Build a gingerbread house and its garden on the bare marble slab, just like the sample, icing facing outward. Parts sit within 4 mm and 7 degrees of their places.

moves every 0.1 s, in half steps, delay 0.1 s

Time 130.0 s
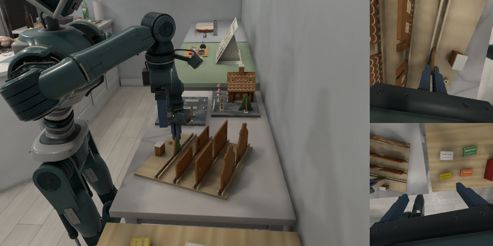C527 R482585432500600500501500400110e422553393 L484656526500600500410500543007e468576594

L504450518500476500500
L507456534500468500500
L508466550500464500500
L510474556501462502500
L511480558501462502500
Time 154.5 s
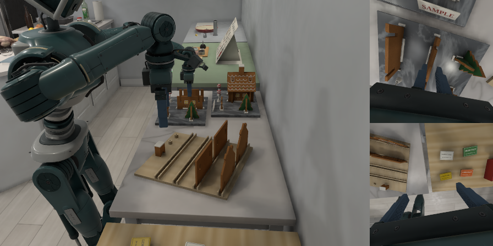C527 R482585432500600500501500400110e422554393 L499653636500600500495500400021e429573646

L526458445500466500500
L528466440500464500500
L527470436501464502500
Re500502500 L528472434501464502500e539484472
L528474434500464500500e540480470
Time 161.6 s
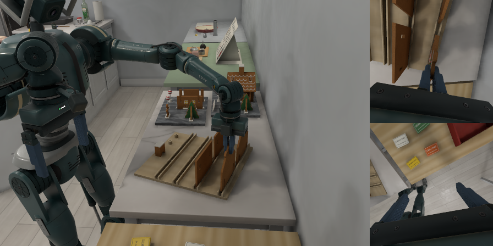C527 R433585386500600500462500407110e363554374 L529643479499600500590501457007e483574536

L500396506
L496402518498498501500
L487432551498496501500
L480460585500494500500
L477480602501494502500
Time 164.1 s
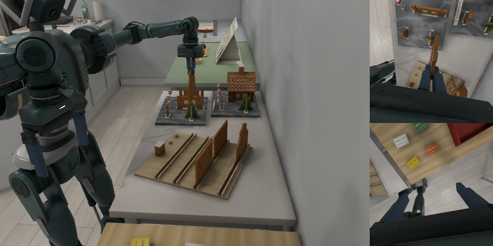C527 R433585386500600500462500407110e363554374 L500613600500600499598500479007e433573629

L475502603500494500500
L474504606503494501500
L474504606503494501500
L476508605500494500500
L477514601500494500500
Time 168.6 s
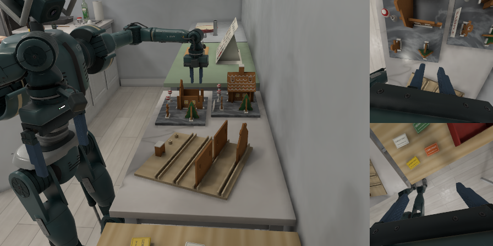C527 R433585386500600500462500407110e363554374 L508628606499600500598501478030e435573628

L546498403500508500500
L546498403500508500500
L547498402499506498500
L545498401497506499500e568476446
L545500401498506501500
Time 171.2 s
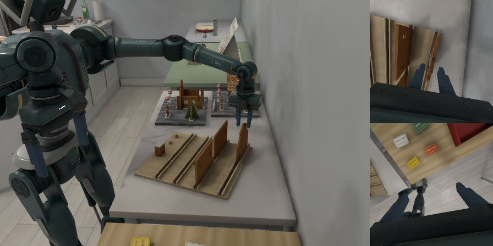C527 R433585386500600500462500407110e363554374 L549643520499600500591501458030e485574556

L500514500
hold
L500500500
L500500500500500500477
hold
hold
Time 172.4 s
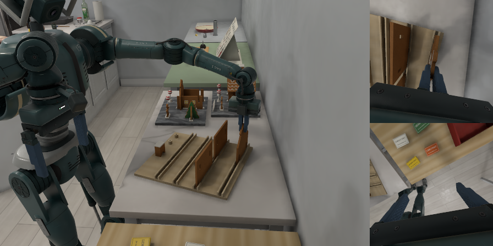C527 R433585386500600500462500407110e363554374 L549647520499600500591501458007e485576556

hold
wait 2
L500484500
L500462500
L501430502
L501406502
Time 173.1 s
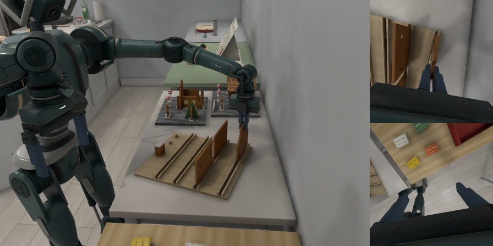C527 R433585386500600500462500407110e363554374 L549643520499600500591501458007e485574557

L501400502500504500500
L498408507500512500500
L493432523500522500500
L487458544500532500500e492468551
L485478556500536500500
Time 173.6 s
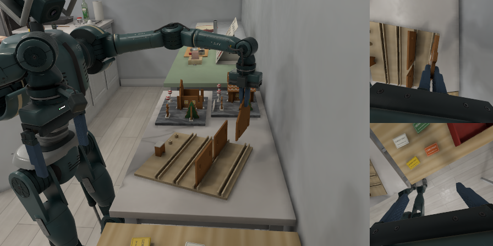C527 R433585386500600500462500407110e363554374 L548619522499600500586501449007e485562562

L484486560501536502500
L484490560501536502500
L482492561500538500500
L483492563500538500500
L483494563501536502500
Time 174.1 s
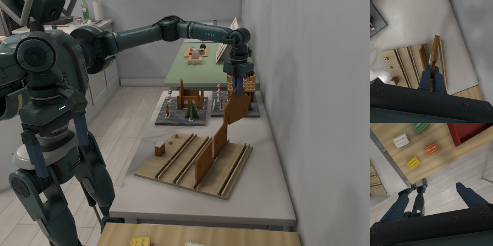C527 R433585386500600500462500407110e363554374 L543615539500600500563501423007e481558579

L483496563501536502500
L484496560500536500500
L484496560500536500500
L483498563500536500500
L482498561500536500500
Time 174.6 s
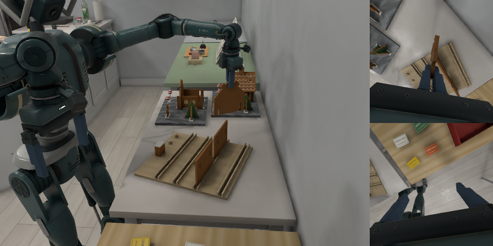C527 R433585386500600500462500407110e363554374 L539614556500600501533501405007e475559593

L482498561501538502500
L483498563501538502500
L483500563500536500500
L484500560500536500500
L482500561500538500500
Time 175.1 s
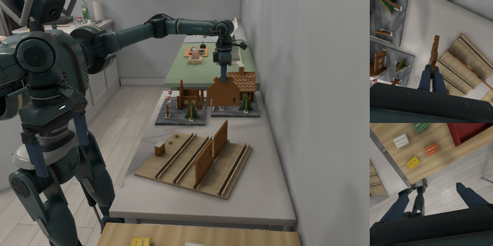C527 R433585386500600500462500407110e363554374 L534614573500600501498501400007e467561605

L482500561500536500500
L484500560501536502500
L485500562501538502500
L484500560500536500500
L482502561500536500500
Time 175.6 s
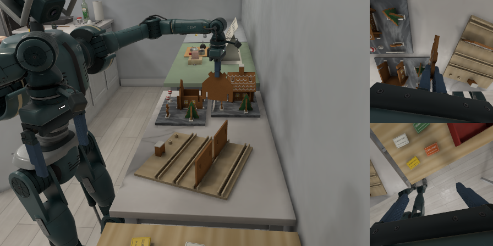C527 R433585386500600500462500407110e363554374 L529614590499600501463501407007e459564613

L482502559500536500500
L482502561500538500500
L482502561500538500500
L482502561500536500500
L482502561500536500500
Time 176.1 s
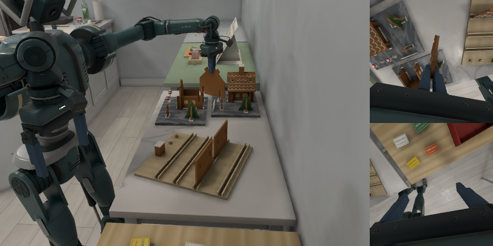C527 R433585386500600500462500407110e363554374 L524614606500600500433500426007e451566620

L482504561500538500500
L484504558500538500500
L482506561503536501500
L482506559503536501500
L482506559500538500500
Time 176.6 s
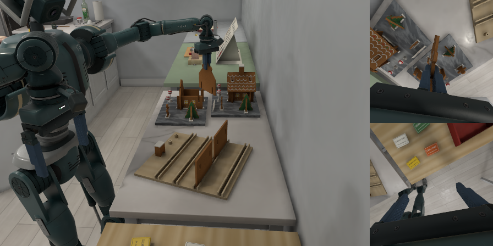C527 R433585386500600500462500407110e363554374 L520616623500600501411500454007e445569624

L482508561500538500500
L482510559500536500500
L482512559500536500500
L483518556500538500500
L485524549502536499500
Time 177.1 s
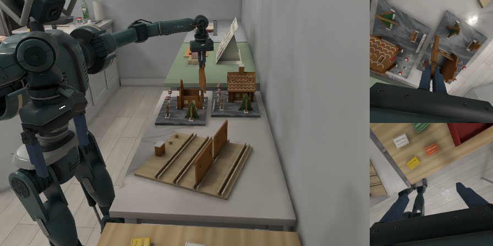C527 R433585386500600500462500407110e363554374 L515618640500600500401500488007e441570626

L489526535503528501500
L494524519500520500500
L497514505500510500500
hold
hold
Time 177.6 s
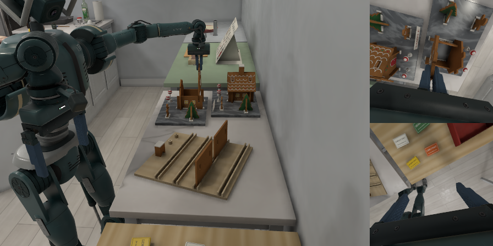C527 R433585386500600500462500407110e363554374 L512625648500600500401500511007e440571626

L500498500500500500500
hold
L500508500
L497522499498500501500
L496534499
L498540501
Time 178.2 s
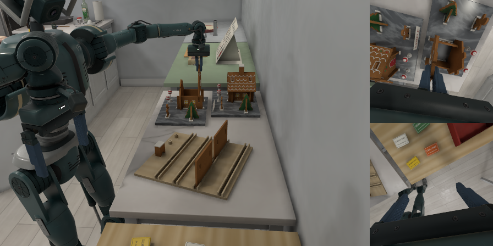C527 R433585386500600500462500407110e363554374 L512627648500600500401500511007e440571626

L499542503
L500542500
L500542500
L500542500
L500538500
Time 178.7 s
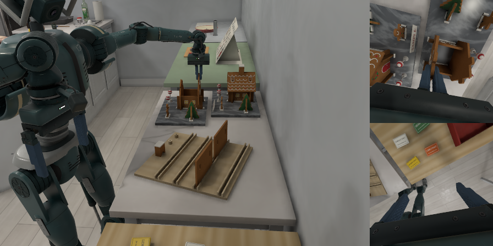C527 R433585386500600500462500407110e363554374 L512639648500600499401500511007e441572626

L500532500
L500522500
hold
L500500500
L500500500
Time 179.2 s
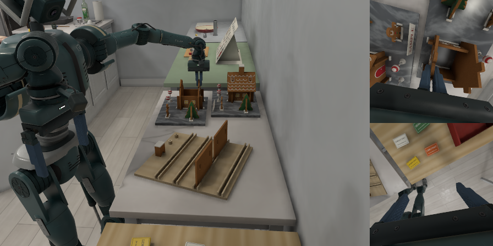C527 R433585386500600500462500407110e363554374 L512646647500600499401500511007e443572625

hold
L500500500500500500513
hold
hold
hold
L500492500
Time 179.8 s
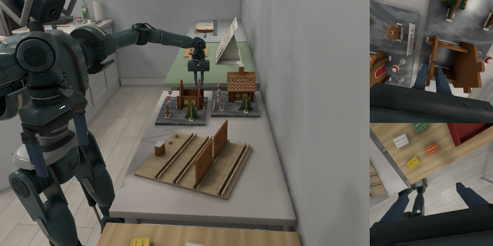C527 R433585386500600500462500407110e363554374 L512646648500600499401500511020e443572625

L500476500
L500458500
L499444498
L504442475500502500500
L511454437500506500500
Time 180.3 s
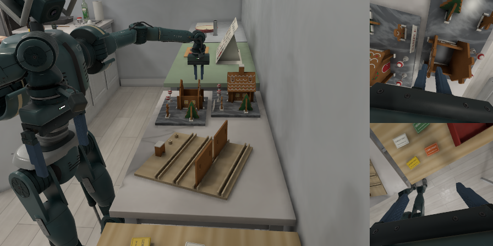C527 R433585386500600500462500407110e363554374 L512636647500600499401500511020e441571626

L513470407500508500510
L513486394500508500500
L515498394498508501500
L517504391499508503500
L516504389498508501500
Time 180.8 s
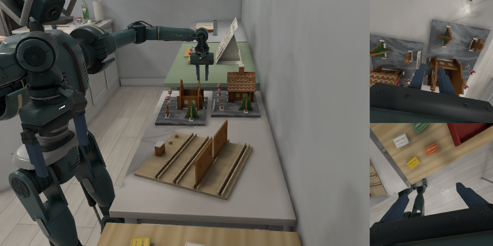C527 R433585386500600500462500407110e363554374 L515630621500600500402500519030e440571626

L514506390498508501500
L515506392500508500500
Re500502500 L515506392500510500500e542490475
L515508392498510501500e547488470
L515506394498508501500e549490465
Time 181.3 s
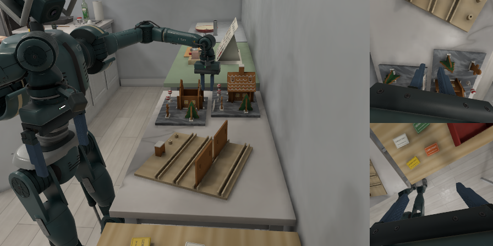C527 R433585386500600500462500407110e363554374 L519632591500600500404500527030e450570621

L513510392500508500500e550492460
L515510394499508498500
L515510394499508498500
L515512394500508500500
L515514392500508500500
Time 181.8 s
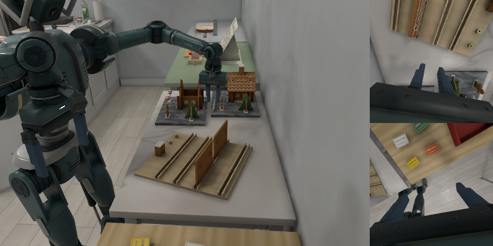C527 R433585386500600500462500407110e363554374 L523634561500600500406500534030e464568609

L515514394498508501500
L515518398498508501500e546502428
L513524405499508498500e541504427
L510530427499506498500e529508442
L504534456500506500500
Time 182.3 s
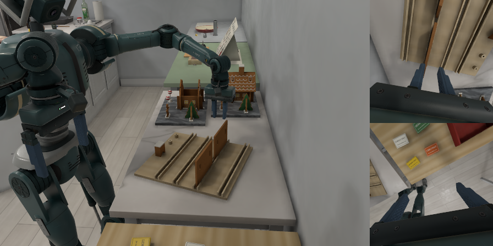C527 R433585386500600500462500407110e363554374 L527640534500600500409500541030e478569589

L504526480
L503514495
L500502500
hold
hold
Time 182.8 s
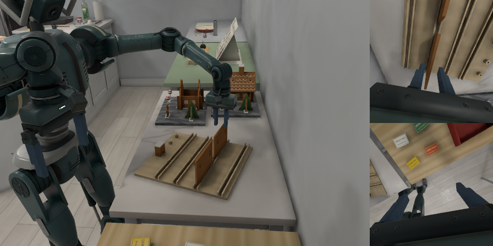C527 R433585386500600500462500407110e363554374 L528645530500600500410500543030e480571584

L502510499
L502522499
L500532500
L500536500
L500532500499500498500
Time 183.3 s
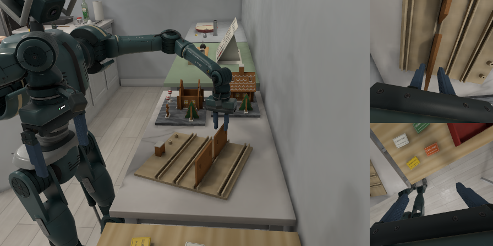C527 R433585386500600500462500407110e363554374 L528650530500600500410500543030e480573583

L500526500
L500514500
hold
hold
L500498500500500500470
hold
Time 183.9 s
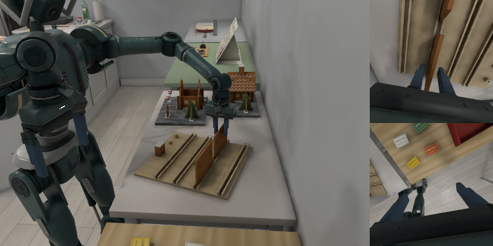C527 R433585386500600500462500407110e363554374 L528654530500600500410501543030e481575582

hold
hold
hold
hold
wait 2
L500484500
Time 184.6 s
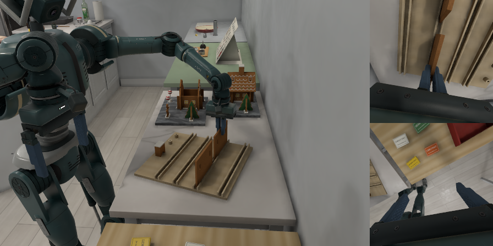C527 R433585386500600500462500407110e363554374 L528654529500600500410501543007e481575582

L500462500
L500432500
L500408500
L500398500
L503396501501500502500
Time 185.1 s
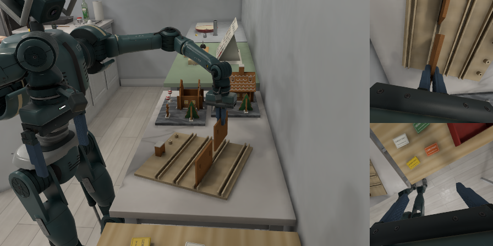C527 R433585386500600500462500407110e363554374 L528640530501600500410501543007e480569585

L504398511501504504500
L505410528504510507500e493460504
L507434559506518511500
L506456589508524512500
L501476605509524514500
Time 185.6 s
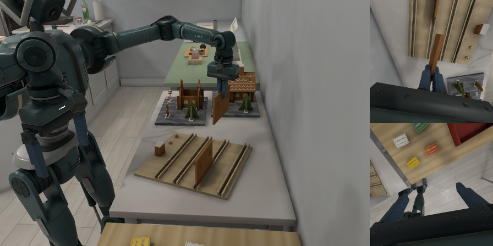C527 R433585386500600500462500407110e363554374 L529615537496600502413495550007e478560587

L498484608511524513500
L494488608511526513500
L492492608512526511500
L490496609512524511500
L488498609512524511500
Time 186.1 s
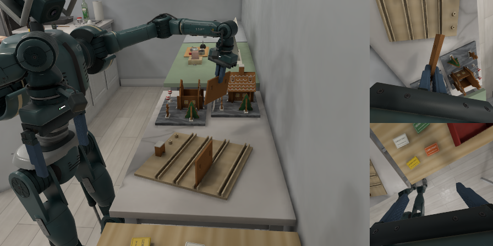C527 R433585386500600500462500407110e363554374 L528611566486598514429480568007e472560598

L486498610514526510500
L485500608514526510500
L483504607516526509500e473498532
L482504609516526509500
L481504608515526508500
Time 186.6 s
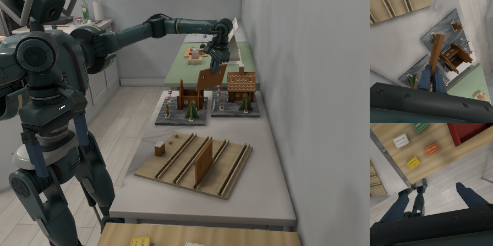C527 R433585386500600500462500407110e363554374 L524611596482594530450465579007e465561607

L481506608515524508500
L478508606515524506500
L477510607516526505500
L474512606516526505500
L475514603516526505500
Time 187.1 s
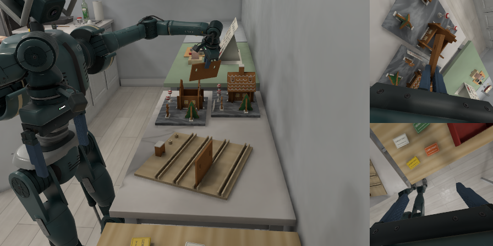C527 R433585386500600500462500407110e363554374 L518613626485587546472451583007e454565618

L473516602516526505500
L470518601518526503500
L466522600517526501500
L463528592515524501500
L465534571513520500500
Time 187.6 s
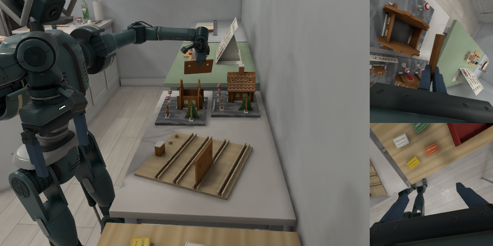C527 R433585386500600500462500407110e363554374 L510618654496578562494438578007e438572627

L468536549513518500500e449504517
L472538535511516501500e460490513
L477546501506512500500e477488508
L486554465504506499500
L493548454
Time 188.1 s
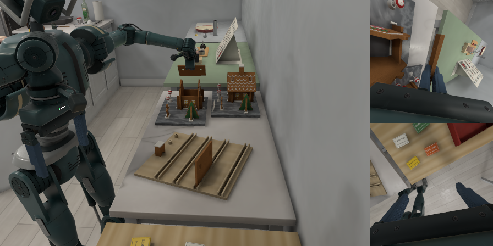C527 R433585386500600500462500407110e363554374 L502629666507572570507430571007e426573631

L496536463
L497520480
hold
hold
hold
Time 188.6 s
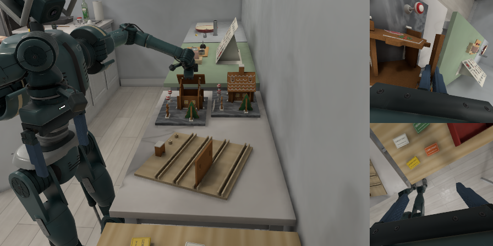C527 R433585386500600500462500407110e363554374 L501637659507571570507430571007e428573631

L499506496
L496512493
L496514489
L498512488
L498512488
L498512488
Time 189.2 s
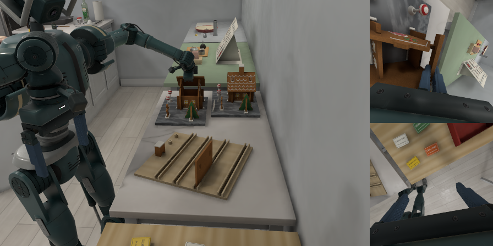C527 R433585386500600500462500407110e363554374 L501640656508571570507429570007e429573630

hold
hold
L500500500
hold
L500500500500500500510
hold
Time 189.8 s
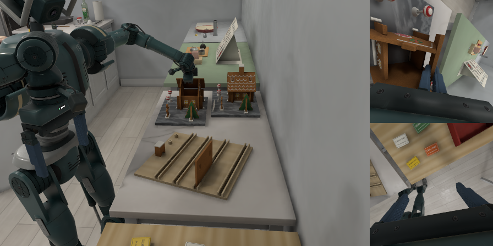C527 R433585386500600500462500407110e363554374 L500642655507571570507429571007e429572630

hold
hold
L499498498
L498488488
L498478475
L496468461498496501500
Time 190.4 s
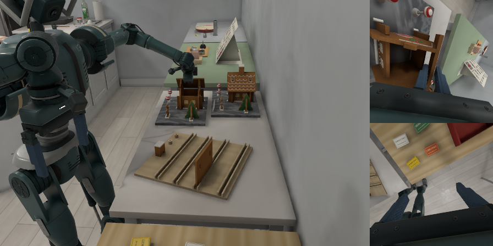C527 R433585386500600500462500407110e363554374 L500640653508571570507429571017e429572630

L496462449495490504500
L501472426491480509500
L505486401487472511513
L510496389485468511500
L510502389483466512500
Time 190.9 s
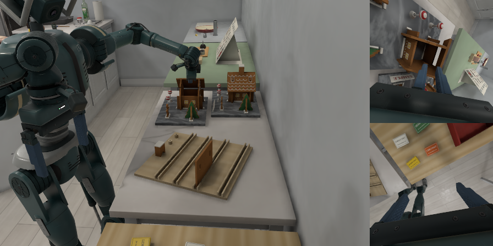C527 R433585386500600500462500407110e363554374 L500633633492576564499436577024e436572628

L511506389482466510500
Re500500500 L513508388482466508500e573490453
L513510388479468507500
L515508387478468505500
L513512386480466504500
